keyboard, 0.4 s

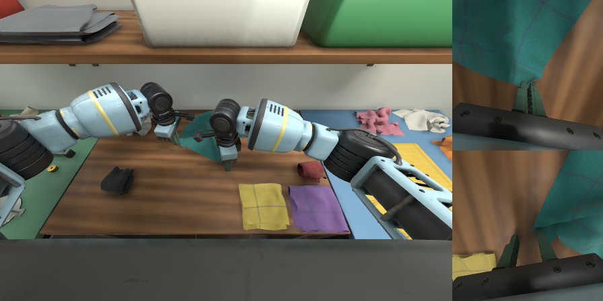R 3 476 282, 2 100 -9, -17 9 98, 34. L -204 478 389, 0 100 3, -15 3 -99, 5. Base. Head 0 54. Camera 1271, 0 81 58, 100 0 0

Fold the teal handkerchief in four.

R> a2 s9 x1 L> z2
